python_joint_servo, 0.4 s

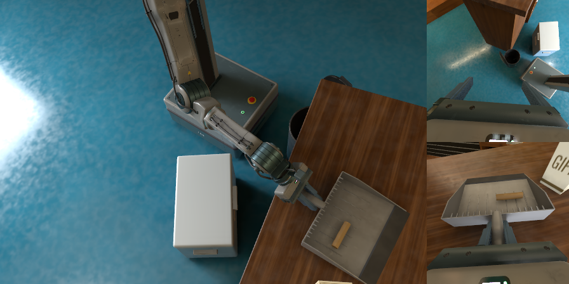R joints 39 29 65 36 -57 -17, 814 -512 993, 76 3 -65, 4 -100 0, 22. L joints 14 112 126 -62 63 -27, 442 386 1284, 34 -27 -90, -83 -54 -15, 110. Torso joints 820. Camera 891 -876 2113, -35 29 -89, 80 59 -13
right.servo_j([0.674, 0.499, 1.128, 0.627, -1.002, -0.289])
right.gripper.move(0.022)
left.servo_j([0.237, 1.946, 2.194, -1.088, 1.104, -0.464])
left.gripper.move(0.110)
torso.move(0.820)

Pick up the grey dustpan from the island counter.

right.servo_j([0.666, 0.505, 1.153, 0.638, -0.992, -0.279])
right.gripper.move(0.000)
left.servo_j([0.243, 1.939, 2.195, -1.093, 1.111, -0.461])
